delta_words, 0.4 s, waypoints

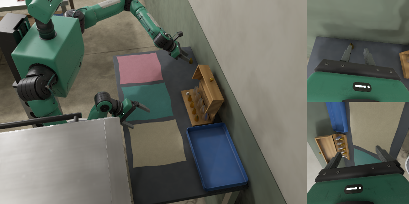R -71 1134 891, 71 69 12, -65 71 -25, 110. L 194 1195 1401, 74 67 9, 10 2 -99, 39. Base. Camera 2126, 0 75 66, 100 0 0

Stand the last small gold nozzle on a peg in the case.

R right 0 ccw 1 L right 23 down 38 away 28 tipaway 0 B500500500
